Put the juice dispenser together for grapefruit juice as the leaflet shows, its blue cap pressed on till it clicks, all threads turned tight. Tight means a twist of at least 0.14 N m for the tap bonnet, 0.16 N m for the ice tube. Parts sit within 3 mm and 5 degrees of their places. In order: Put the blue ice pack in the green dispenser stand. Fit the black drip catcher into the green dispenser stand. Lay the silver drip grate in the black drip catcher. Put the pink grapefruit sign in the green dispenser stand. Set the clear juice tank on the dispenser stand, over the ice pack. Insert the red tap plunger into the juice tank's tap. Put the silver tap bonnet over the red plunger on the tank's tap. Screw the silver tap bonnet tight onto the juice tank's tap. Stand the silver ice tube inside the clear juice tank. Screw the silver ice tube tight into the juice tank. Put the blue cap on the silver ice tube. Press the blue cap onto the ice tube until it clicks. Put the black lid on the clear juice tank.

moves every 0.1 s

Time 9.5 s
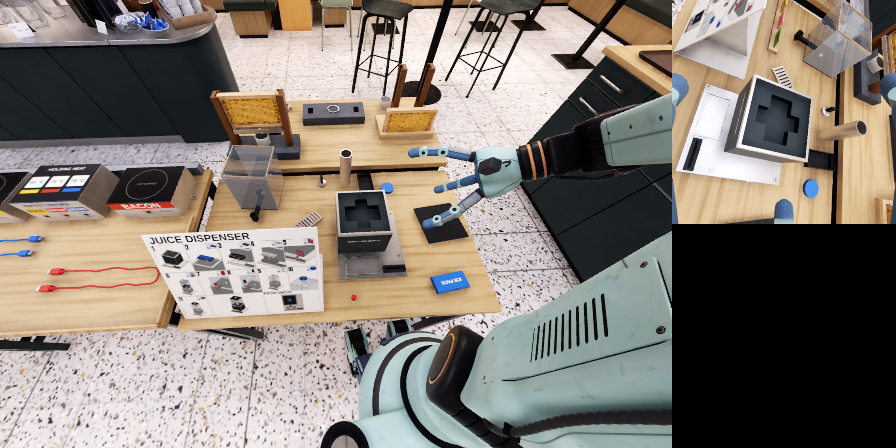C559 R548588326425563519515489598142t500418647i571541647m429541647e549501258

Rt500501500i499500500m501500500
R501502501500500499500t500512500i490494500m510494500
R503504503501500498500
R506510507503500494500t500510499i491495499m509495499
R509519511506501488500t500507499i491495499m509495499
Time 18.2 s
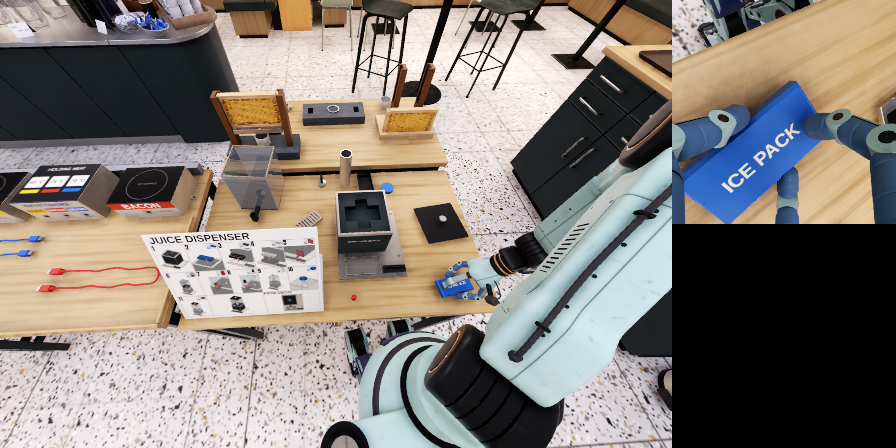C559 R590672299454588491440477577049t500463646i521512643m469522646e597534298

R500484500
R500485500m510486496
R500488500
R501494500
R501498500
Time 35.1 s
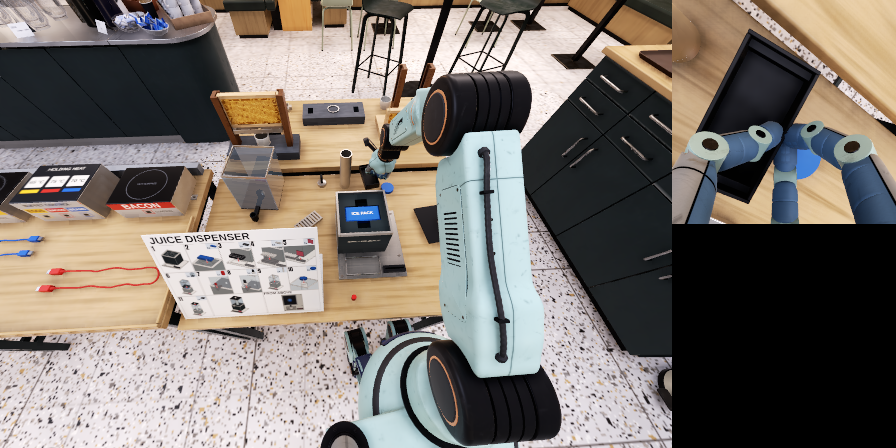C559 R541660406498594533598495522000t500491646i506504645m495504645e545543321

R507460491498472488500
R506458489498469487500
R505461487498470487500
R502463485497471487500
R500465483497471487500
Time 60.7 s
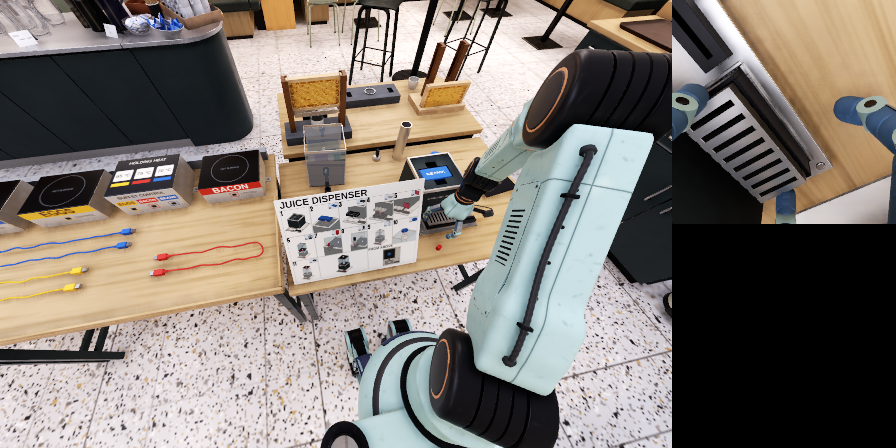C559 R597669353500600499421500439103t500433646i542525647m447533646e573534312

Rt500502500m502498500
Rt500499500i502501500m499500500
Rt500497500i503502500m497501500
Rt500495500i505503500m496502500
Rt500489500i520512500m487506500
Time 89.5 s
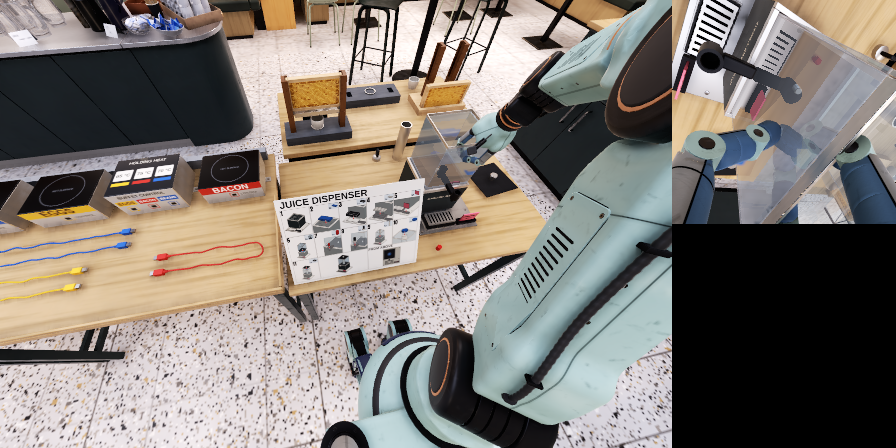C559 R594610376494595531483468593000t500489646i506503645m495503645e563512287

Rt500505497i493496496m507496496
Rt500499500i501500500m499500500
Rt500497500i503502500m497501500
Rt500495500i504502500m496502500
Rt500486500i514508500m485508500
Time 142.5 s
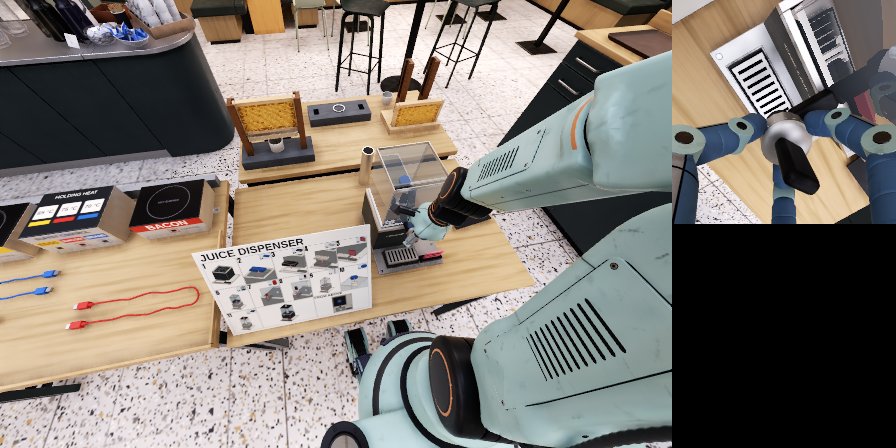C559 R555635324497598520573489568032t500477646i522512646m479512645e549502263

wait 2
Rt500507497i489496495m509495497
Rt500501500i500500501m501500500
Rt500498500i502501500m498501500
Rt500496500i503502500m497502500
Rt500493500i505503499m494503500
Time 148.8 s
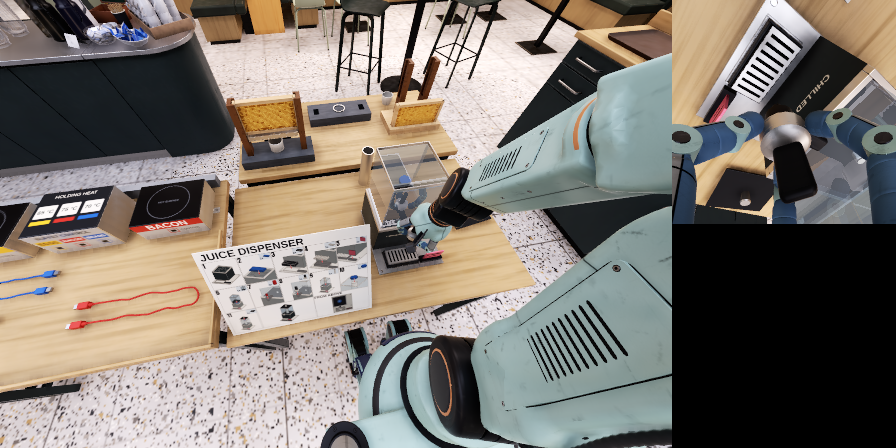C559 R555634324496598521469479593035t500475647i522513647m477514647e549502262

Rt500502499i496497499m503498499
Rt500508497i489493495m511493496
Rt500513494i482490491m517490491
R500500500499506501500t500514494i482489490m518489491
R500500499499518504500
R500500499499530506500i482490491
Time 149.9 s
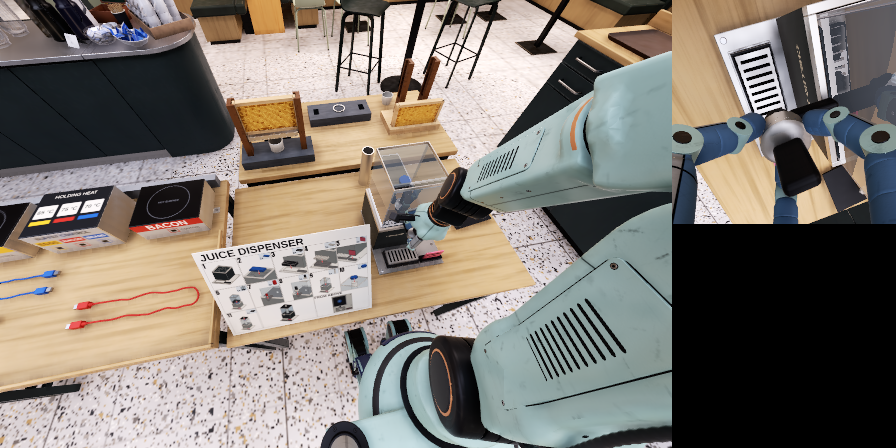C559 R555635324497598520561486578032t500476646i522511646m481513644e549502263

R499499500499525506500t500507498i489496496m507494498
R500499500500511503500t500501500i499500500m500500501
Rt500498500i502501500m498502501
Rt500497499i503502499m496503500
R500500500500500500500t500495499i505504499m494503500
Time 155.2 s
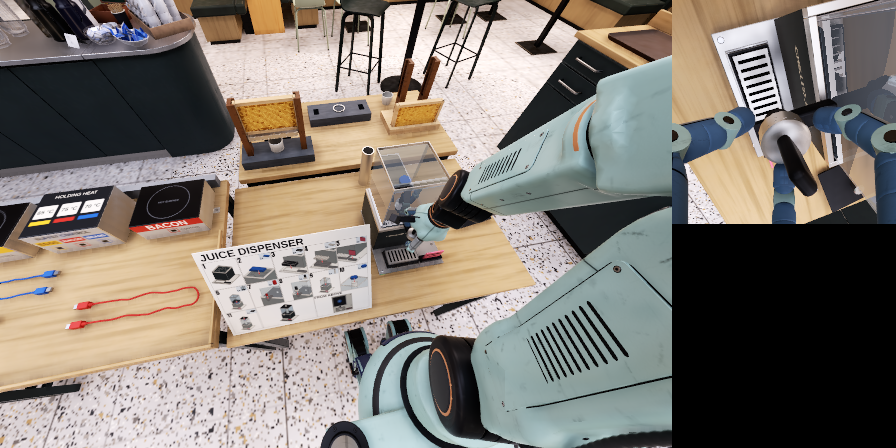C559 R555635324496597523547482586049t500467646i528517647m472516647e549502262

R500500499502459491500i500499500
R500500500502457490500i500499500
R500500500502459490500
R500500500502464491500
R500500500500475494500
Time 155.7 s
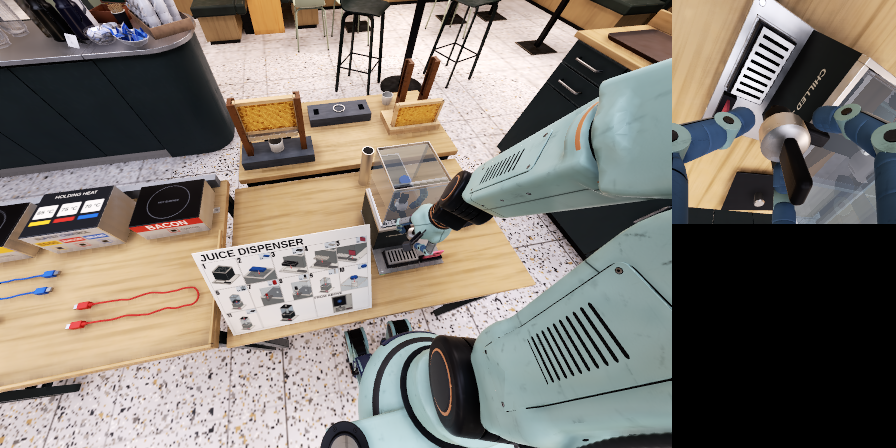C559 R555635324496597523475476594049t500467646i529516647m472516647e549502262

R500500500498487496500
Rt500504501i495498500m505497500
R500500501499500500500
Rt500505500i495498500m505497500
R500500500t500506500i495497500m505497500
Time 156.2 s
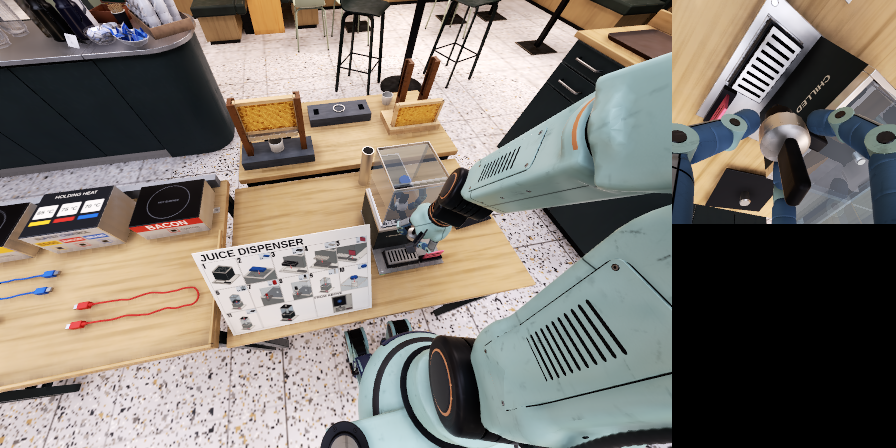C559 R555635324496598521469479593039t500472647i524514647m477514647e549502263

Rt500506500i495497500m502499500
Rt500506500i495497500m501500499
Rt500503499i497498499m505497498
Rt500508496i490494495m513492494
Rt500511494i486491492m518490492
Rt500511495i486492493
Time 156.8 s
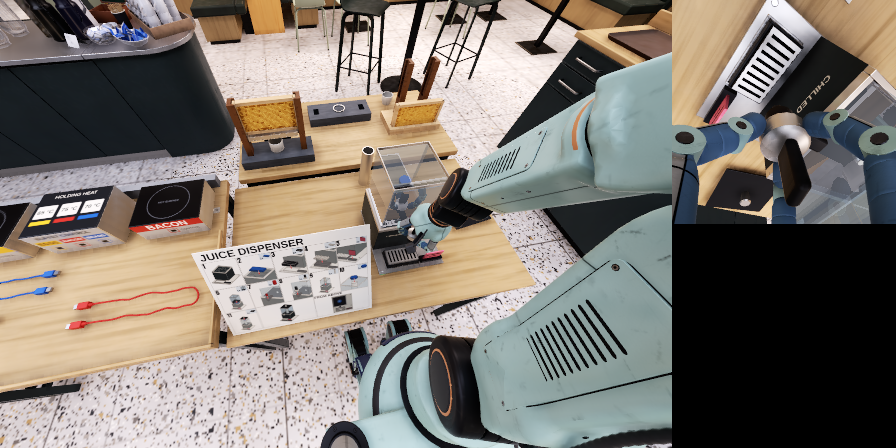C559 R555635324496598521469479593033t500477646i521512647m478513647e549502263

R500500500500506501500t500510496m516491493
R500500500499518504500
R500500500499529506500
R500500500498537508500
R500500500498541509500
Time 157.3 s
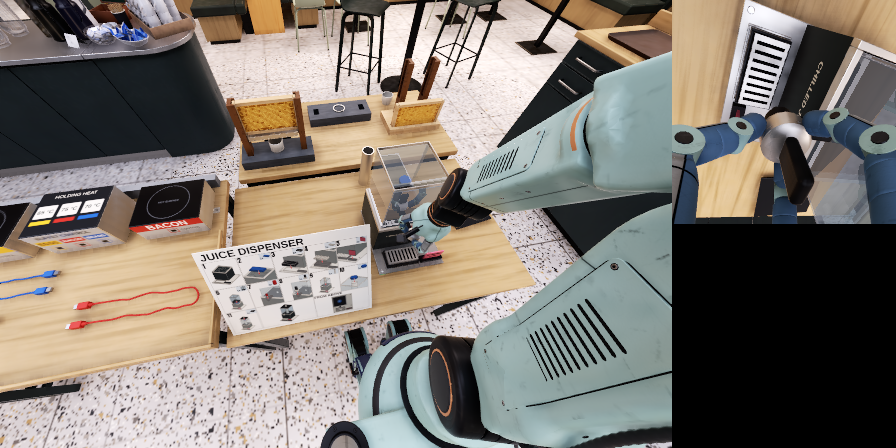C559 R555635324497598520509480598032t500477646i522511647m479513646e549502263

R500500500498543509500i484494493m514491494
R499500499499541509500
R499500500499535508500i482495492m512491495
R500500500499526506500t500506498i490497496m507495498
R500499500500513503500t500501500i499500500m501500500
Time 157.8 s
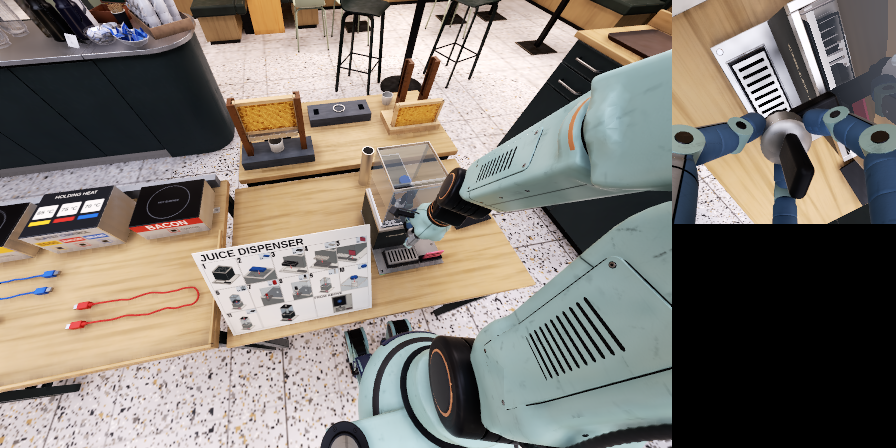C559 R555635324497598520571488570033t500476646i523511647m480513646e549502263

Rt500498500i502501500m499501500
Rt500496500i503502500m497502500
Rt500493499i505504499m494503500
Rt500493500i504504499m492503500
Rt500496500i502503499m495502500
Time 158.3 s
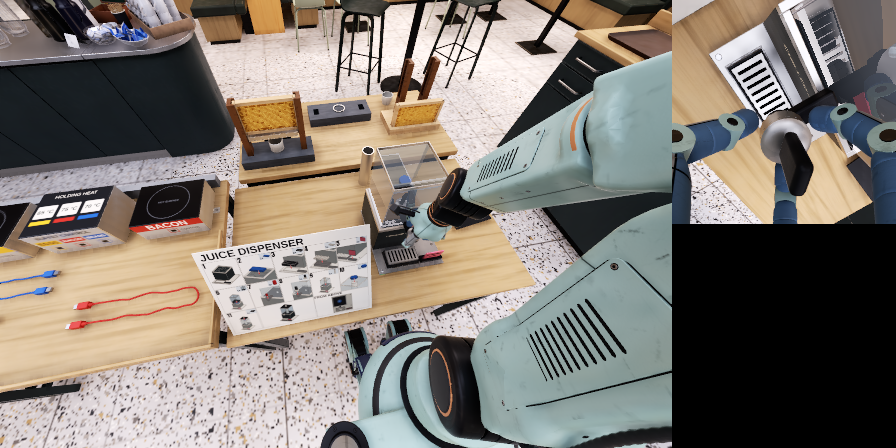C559 R555635324497598520573489568045t500469646i528514647m474516646e549502263

Rm498500500
R500500500501494499500i501502500
R500500500502482496500
R500500500503471494500
R500501500503463492500
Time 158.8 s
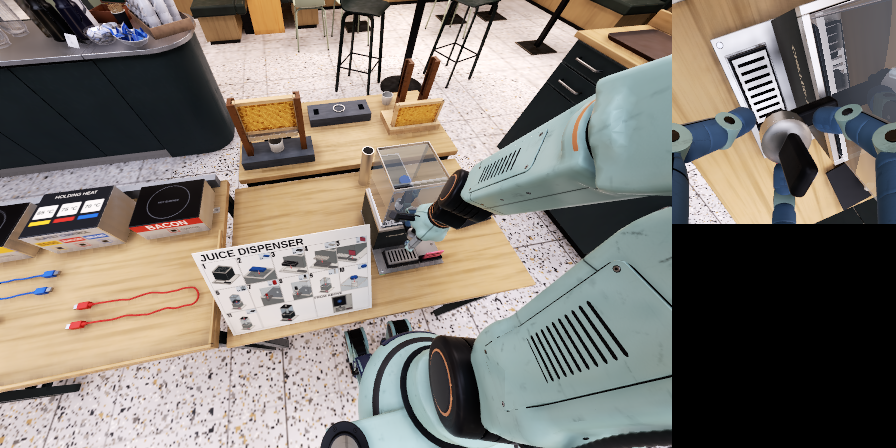C559 R555635324496597522554483583049t500468646i528516646m472516646e549502262

R500501499502459490500
R500500499502457489500
R500500500502459490500
R500500500501464492500
R500500501500474494500
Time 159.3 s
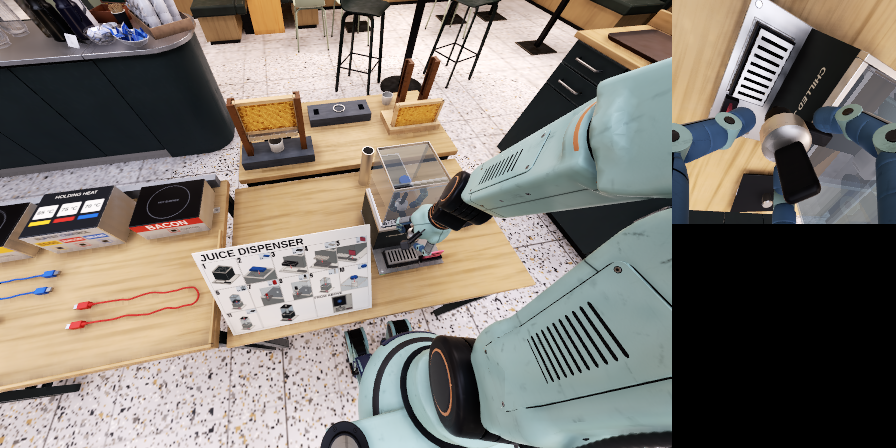C559 R555635324496597523486477596049t500468646i529517646m472516646e549502262

R500500501499487497500
R500500500498497499500t500505500i496498500m503498500
hold
Rt500505500i496498500m503498500
Rt500505500i496498500m503498500
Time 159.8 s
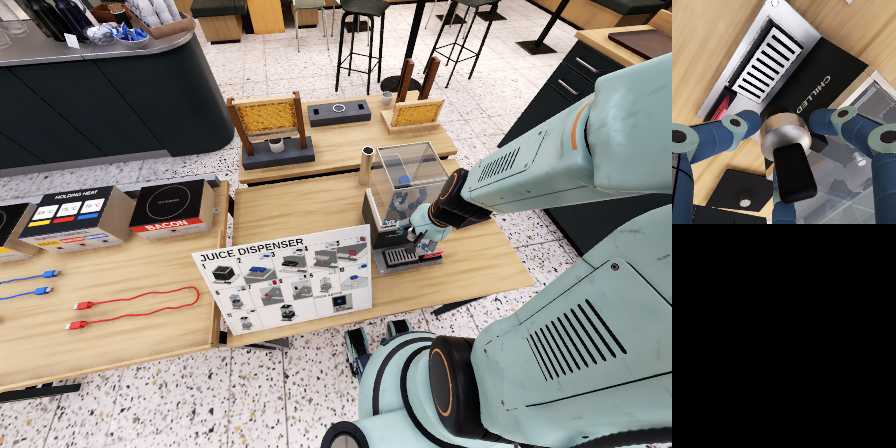C559 R555635324496598521469479593042t500472646i526515646m475515646e549502263

Rt500505500i496498500m503498500
Rt500505500i496498500m503498500
Rt500499500i496498500m499500500
Rt500505498i495497498m505497498
Rt500510496i488493495m512493495
Rt500512495i487492494m514492494
R500500500500506501500
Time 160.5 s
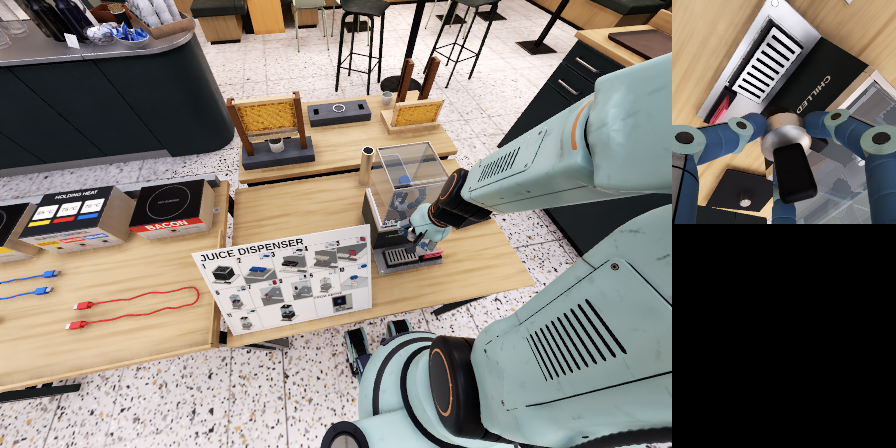C559 R555635324496598521469479593033t500477646i521512646m477513646e549502263

R500500500499518504500t500510496i488493494m512493495
R500500500499529506500
R500500500498537508500
R500500500498541509500
R500500500498544509500i486494494
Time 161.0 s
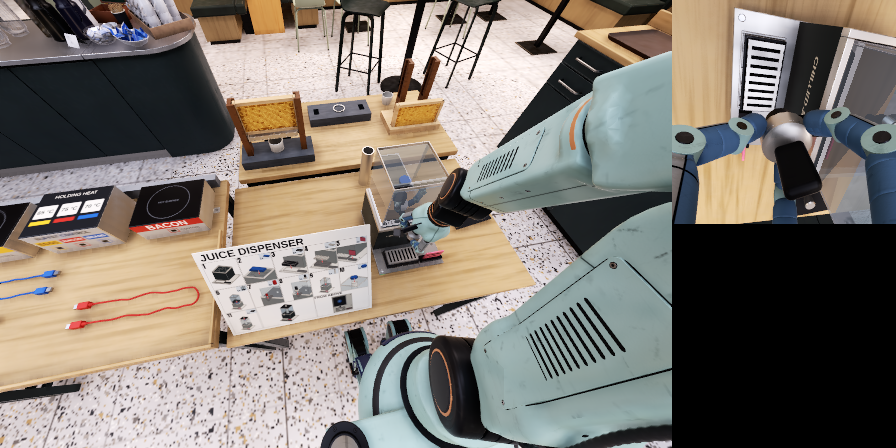C559 R555635324497598520525481595033t500477646i523512646m479513645e549502263

R500500500499541509500
R500500500499536508500m509492496
R500500500499527506500t500506498i491497497m505496499
R499499500500513503500t500501500i499500500m501500500
Rt500498500i502501500m498501500
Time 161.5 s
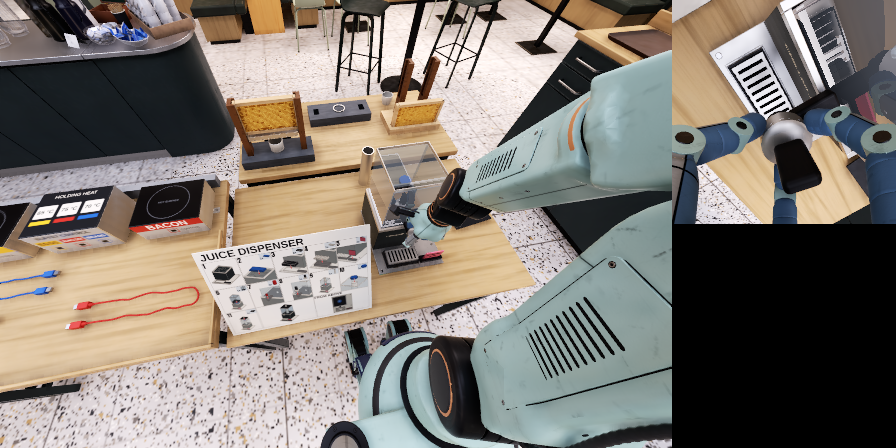C559 R555635324497598520573488568034t500476646i524512647m479514645e549502263

Rt500496500i503502500m497502500
Rt500492499i504503499m494503500
Rt500493500i504503499m493503501
Ri502502500m496501501
Ri502502500
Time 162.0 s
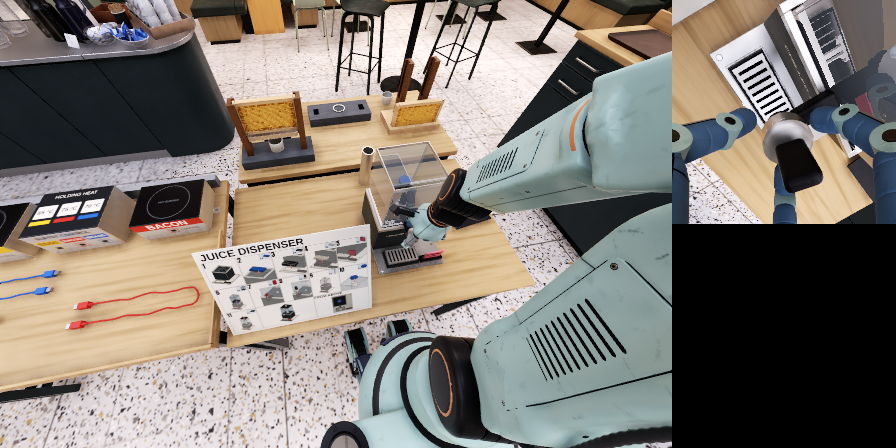C559 R555635324497598520573488567048t500468646i527515646m472517646e549502263

R500500501500494499500i501502500
R501500500502482496500i501502500
R501500500504471494500i501502500
R500501500503463492500i501501500
R500501499502458490500
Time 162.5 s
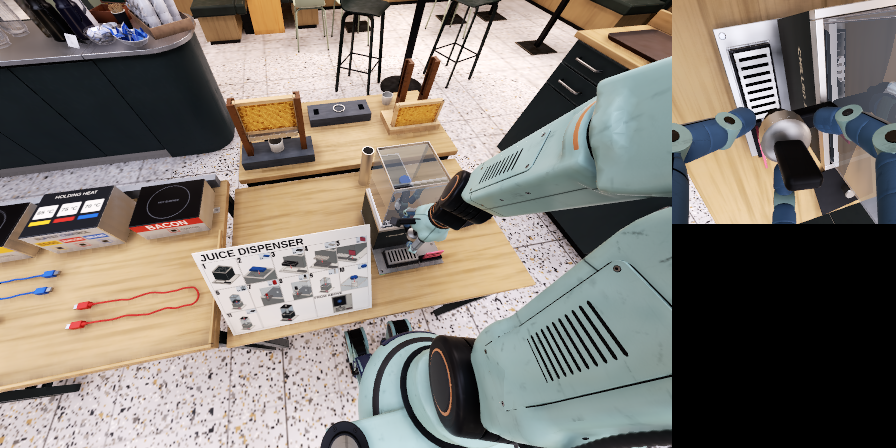C559 R555635324496597523540481589049t500468646i528517646m472517646e549502262

R500500500502457489500i500499500
R500500500502460490500
R500500500501465492500
R500500500500474494500
R500500500499487497500
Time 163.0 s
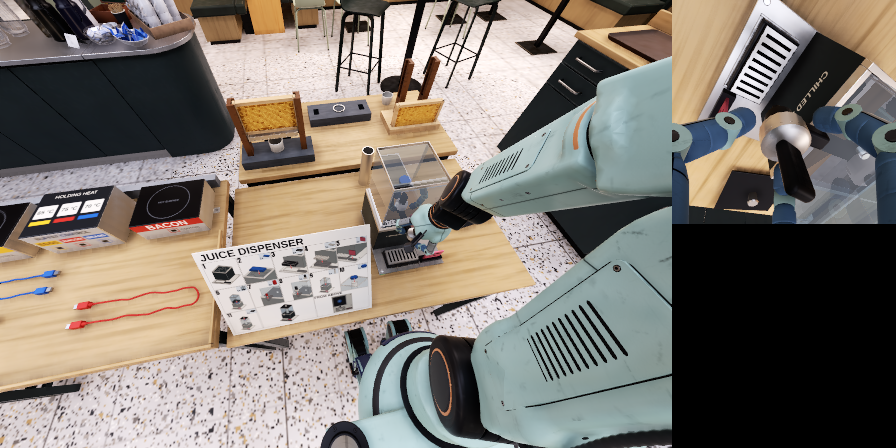C559 R555635324496597523475477594049t500468646i529516646m472517646e549502262

R500500500498497499500t500504500i496498500m503498500
hold
Rt500504500i496498500m503498500
Rt500504500i496498500m503498500
Rt500504500i496498500m503498500
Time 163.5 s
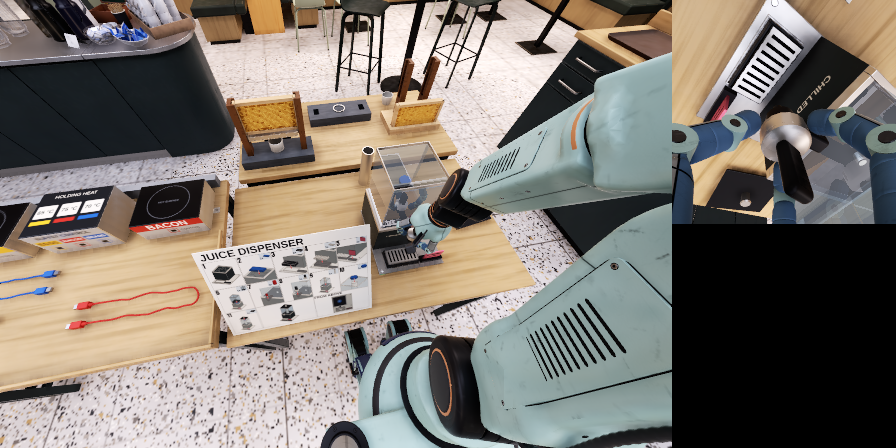C559 R555635324496598521469479593040t500473646i524514646m475514646e549502263

Rt500504500i496498500m503498500
Rt500504500i501500500m503498500
Rt500502499i497498499m503498499
Rt500508497i489494495m510494496
Rt500510495i485491493m513492494
R499500500499505501500i486492494
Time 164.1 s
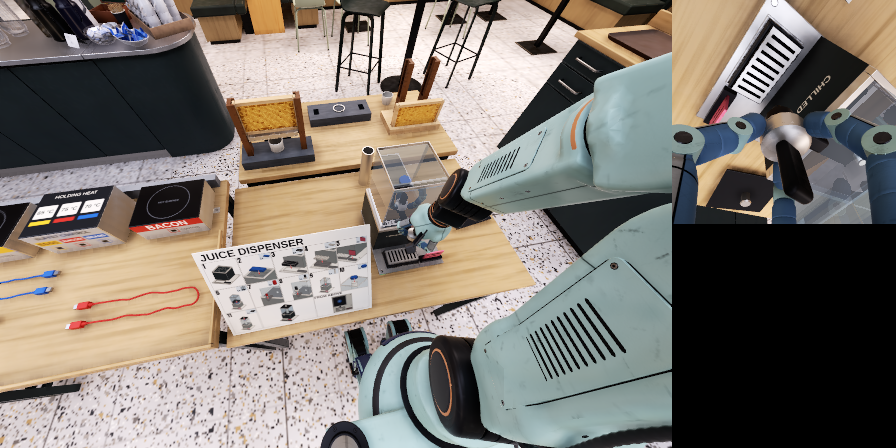C559 R555635324496598521469479593034t500476646i522512646m478513646e549502263

R500500500499517503500m512493495
R500500500499529506500t500509497
R500500500499538508500
R500500500498542509500i486493494
R500500500498543510500t500510496i485494493m511492494
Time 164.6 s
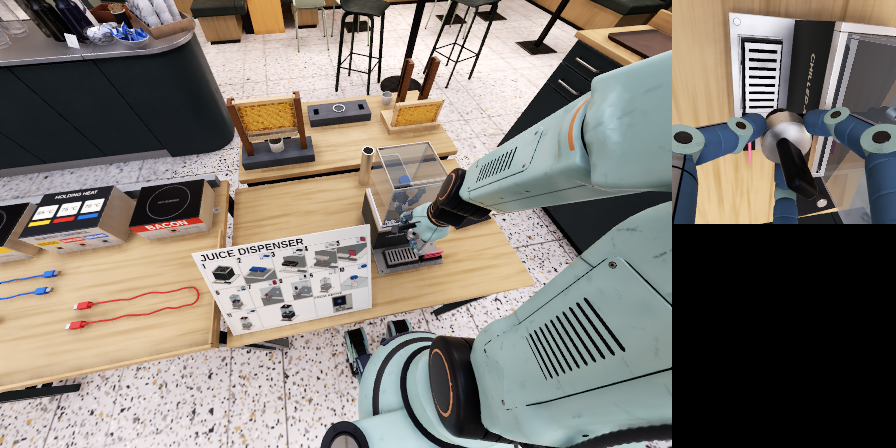C559 R555635324497598520533482593033t500476646i523511646m479513645e549502263

R500500500499540509500i484494493m511491495
R500500500499536508500i483494492
R500500500499527506500t500511495i482493492
Rt500512495i481493491m511490495
R499499500500503501500t500514494i478493490m512488494
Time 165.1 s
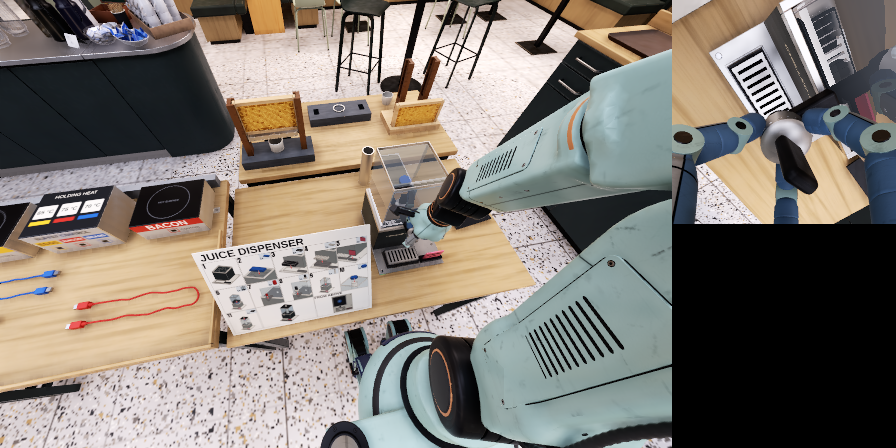C559 R555635324497598520572489568033t500476646i523510646m481514644e549502264

hold
R500500500i477494490
Rt500508497i487496495m507493497
Rt500501500i499500500m501499500
Rt500498500i502501500m498501500
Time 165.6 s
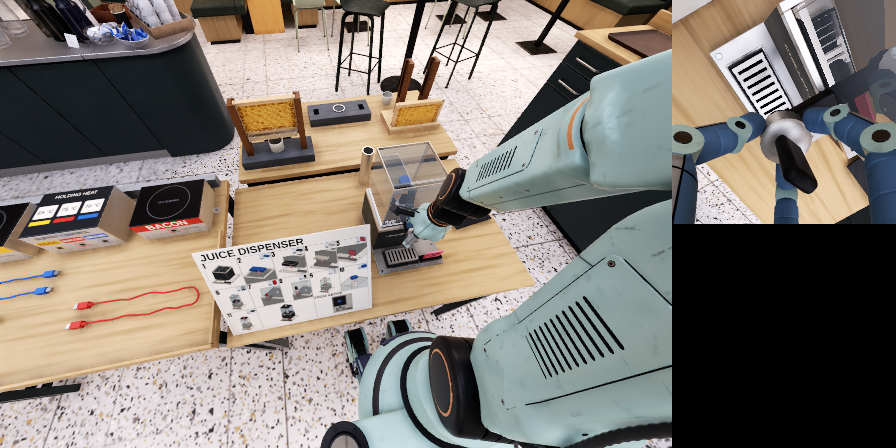C559 R555635324497598520573489568034t500476646i524510647m481514645e549502264

Rt500496500i503502500m497502500
Rt500494500i504504500m494503501
Rt500494500i503505499m493502501
Rm495500501
Ri501503500m497500501
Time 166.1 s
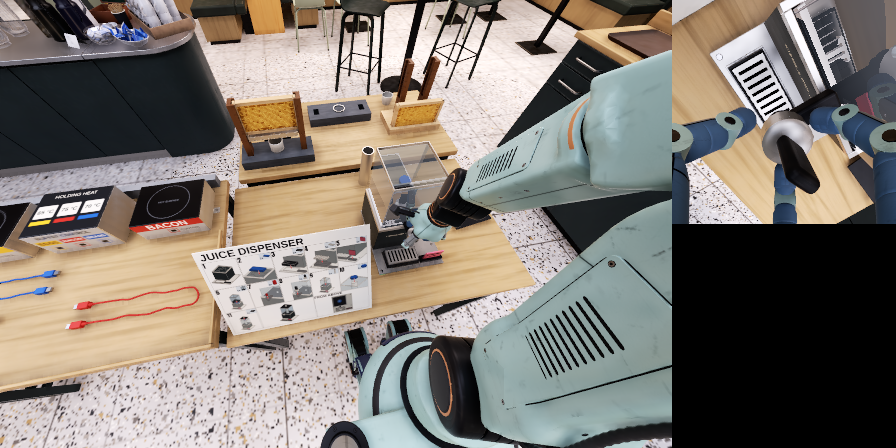C559 R555635324496598520573489568046t500468646i527514646m473517646e549502264

R500499500501494499500i502503500
R500500500503483496500i502503501m499500501
R500500500504471494500
R500500499503463492500i501500500
R500500500502459490500i500499500
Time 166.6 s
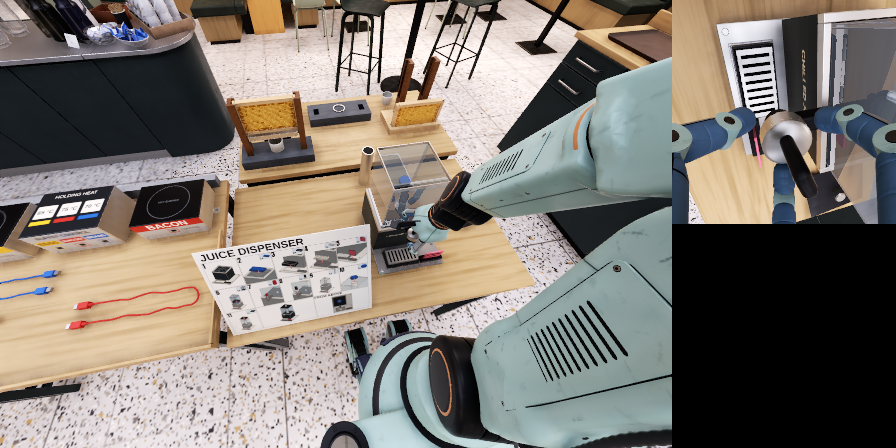C559 R555635324496597523541480589050t500468646i529517647m472516647e549502262

R500500500502457489500
R500500500501459490500i499499500
R500501500501464491500
R500501500501475494500
R500500500499487497500
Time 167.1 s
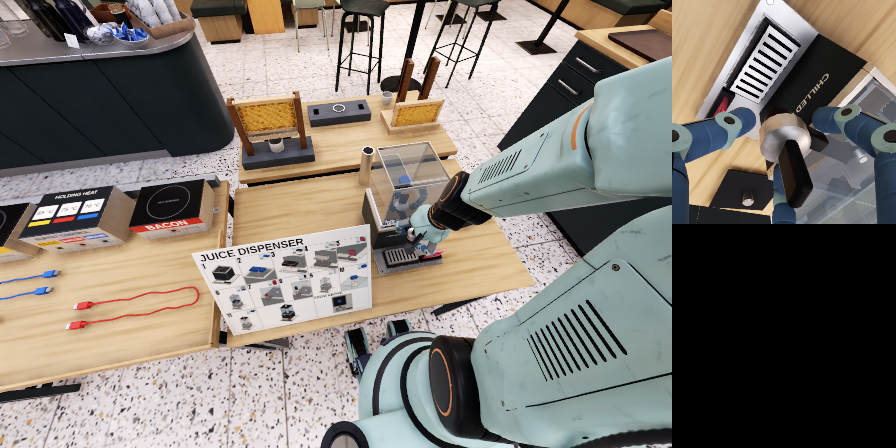C559 R555635324496597523470477593049t500468646i528516647m472516647e549502263

R500500500498496499500
R500500500498500500500
hold
hold
Rt500504500i496498500m504497500
hold
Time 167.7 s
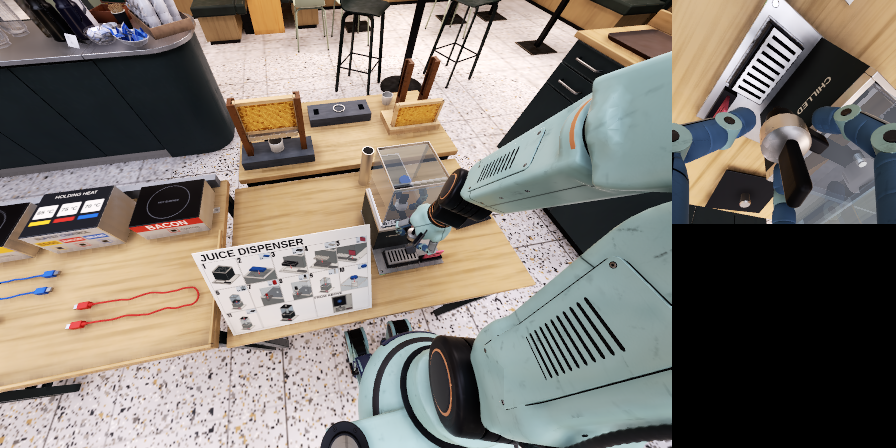C559 R555635324496598520469479593047t500469646i527516647m472516647e549502263

Rt500504500i496498500m505497500
Rt500504500i496497500m505498500
Rt500504500i496497500m505498500
Rt500504500i496497500m501500500
Rt500504500i499500500m500500499
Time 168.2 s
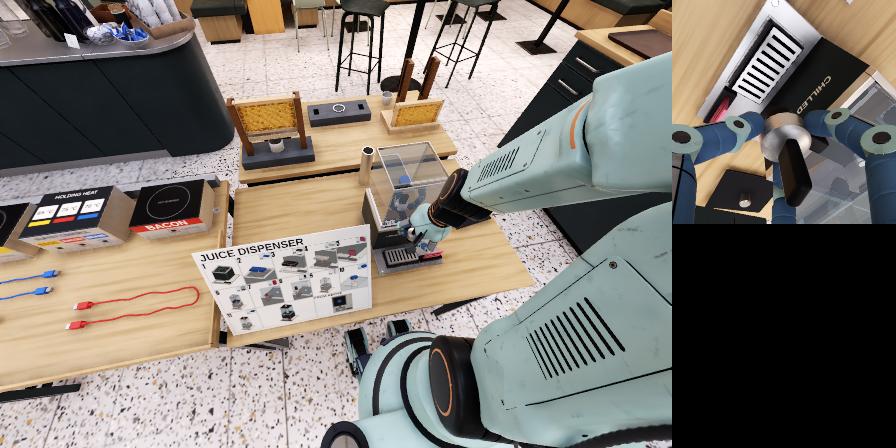C559 R555635324496598520469479593036t500476647i522513647m476514647e549502263

Rt500502499i496498498m505497498
Rt500510496i485492493m517490493
Rt500515493i479487488m524487488
R500500500500501500500m522488489
R500500500500510502500i480489490
R499499500499520504500
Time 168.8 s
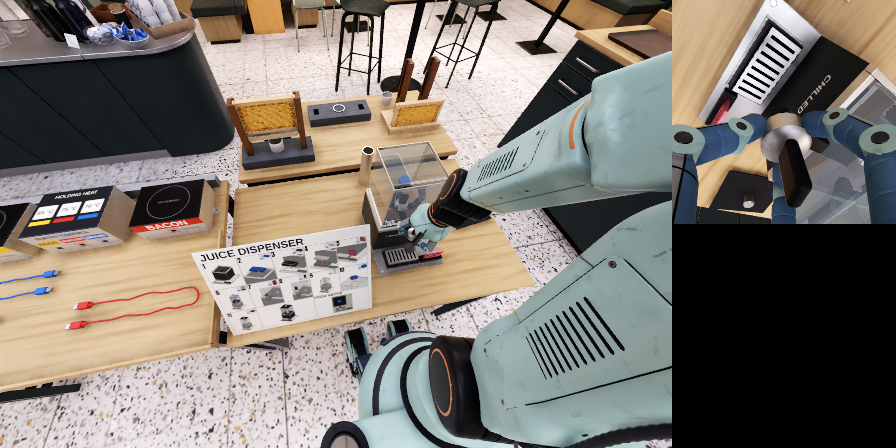C559 R555635324496598520471479594032t500477646i521511646m478512646e549502263

R499499500498528505500t500515494i477490489m522487489
R500499501499534507500t500517492i473490486m522484487
R500499501499536508500t500520491i469490484m524482485
R500499501499537508500t500521490i467491482m523481484
R499499501499537507500i466492482
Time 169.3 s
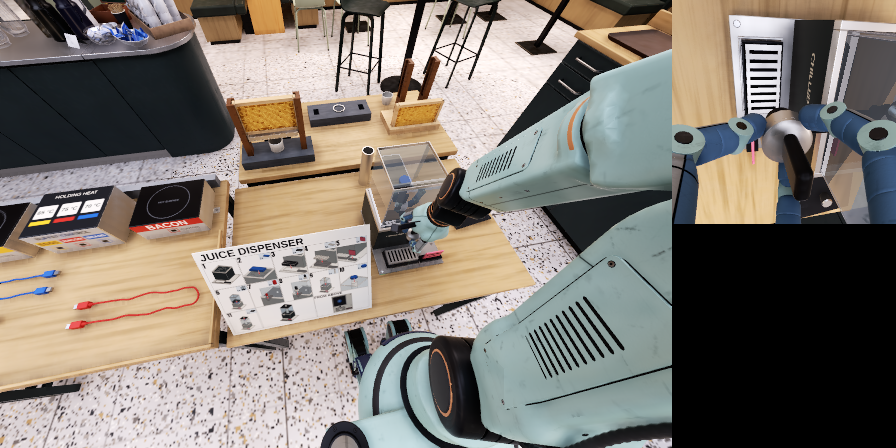C559 R555635324497598519535483592031t500477646i524505646m483516646e549502264

R500499501499537507500i466496483m521476484
R501499500499533507500i466500483m520472483
R501499500499528507500t500516493i473501488m517474487
R501500499500517504500t500506497i492499497m507490496
R501500499500507501500t500499500i504501501m498498500
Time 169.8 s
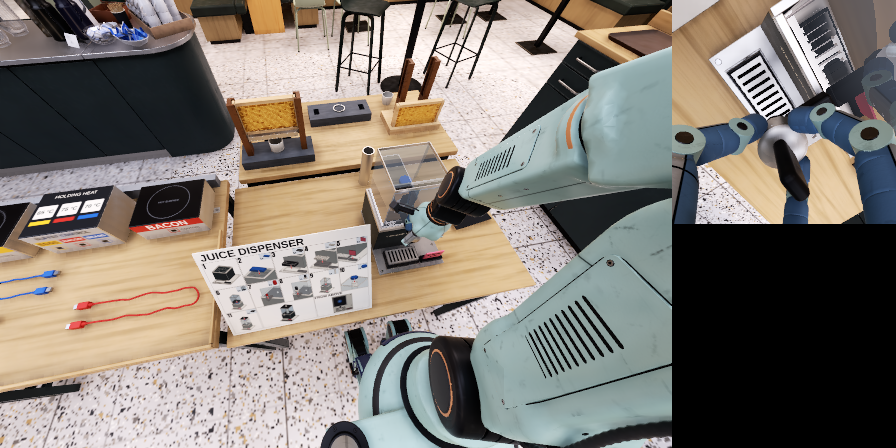C559 R555635325497598519577490563030t500477646i520500644m486523645e549502264

Rt500497500i506503501m496499500
R501500498t500496500i507505501m494500500
Rt500492500i509510501m489499501
Ri509511501m489496501
Rt500496501i507511501m492495501
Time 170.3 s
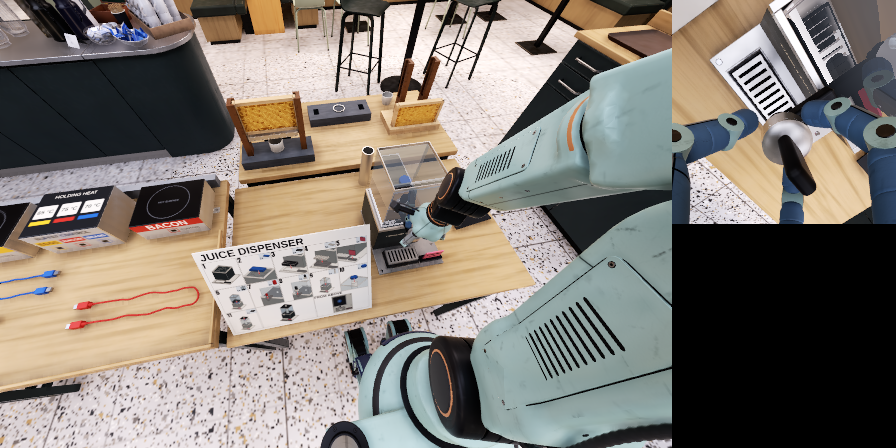C559 R555635324497598519579490561047t500469646i530508646m476521646e549502264

Ri504511501
Ri502511500m499498500
Ri501510500m500498500
Ri500509500m500499500
hold
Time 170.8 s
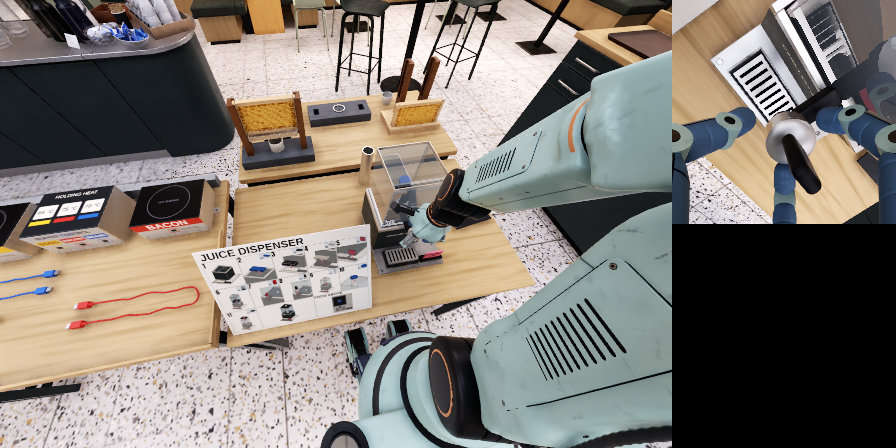C559 R555635324497598520578490561050t500468647i529519646m472517647e549502263

hold
R501496502i501503500
R501490500500499500500t500495500i506505500m495502500
R501480497500496500500t500492500i509506500m493503500
R502470494500492499500i510505500
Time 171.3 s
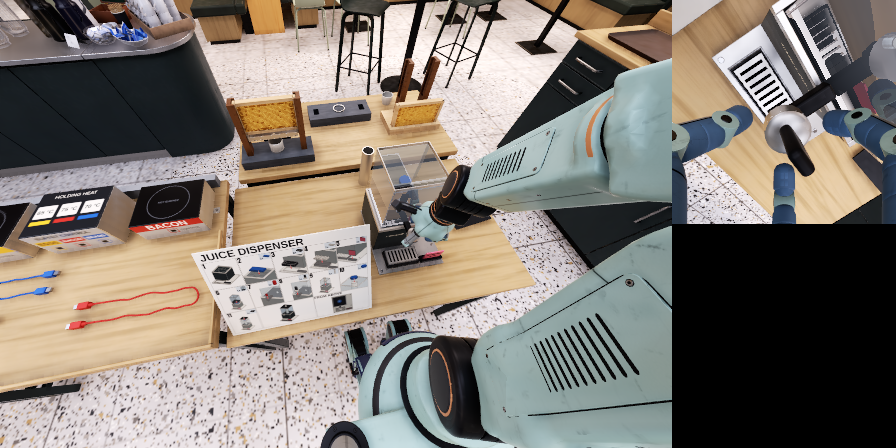C559 R555630323497598520577490563059t500464647i532525646m469518647e548501257

R503457491502485498500
R504446488503479497500i501495500
R503441493505476495500i498493500
R501443502506474494500
R497448516508474493500
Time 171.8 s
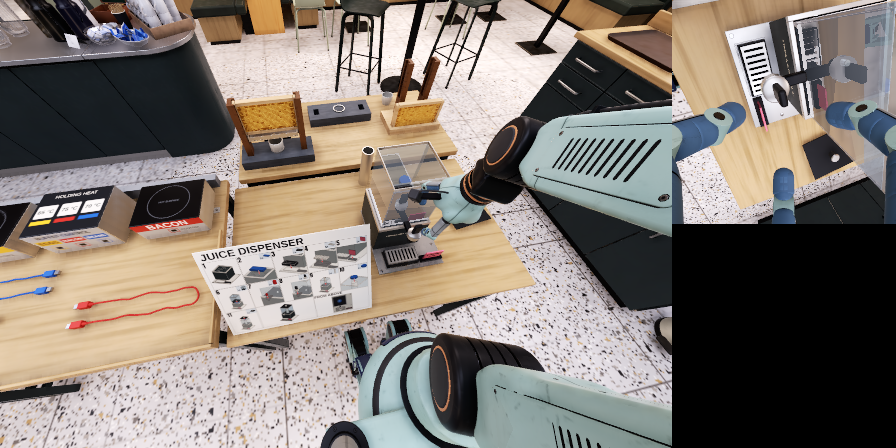C559 R556602320495596526547479586065t500460647i536522646m465520647e543501229

R494457529509476493500
R491467542510478492500
R488474552511480492500
R485481557511481491500
R484486558511480490500
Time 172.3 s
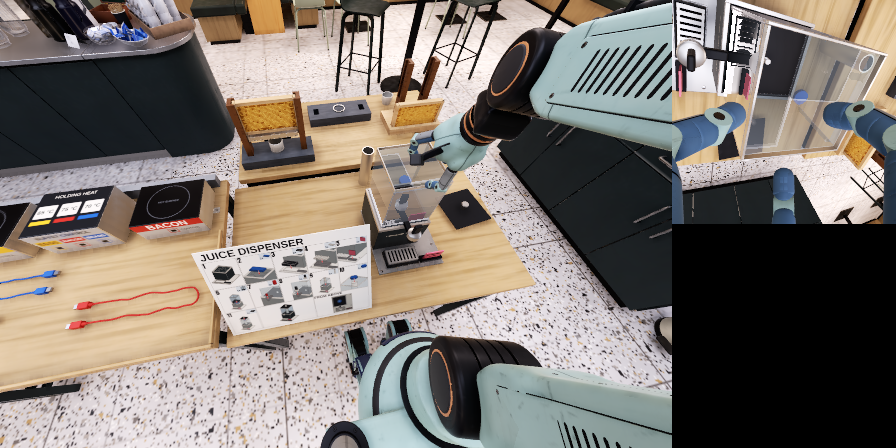C559 R551585343496591541505459591065t500460647i535521646m465520647e547500235

R484491558510479489500
R484495556508479488500
R483500557505478487500
R483505556503478487500
R483513554501479488500
